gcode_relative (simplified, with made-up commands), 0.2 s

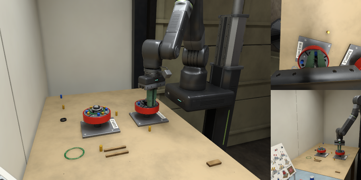R 390 190 92, 0 0 -100, 94 34 0, 9. Base. Camera 691 882 395, -30 -90 -31, -95 31 1

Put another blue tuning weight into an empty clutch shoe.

G91 G1 X0.0 Y-0.2 Z0.3 A0.0 B0.0 C-0.5 S23.6
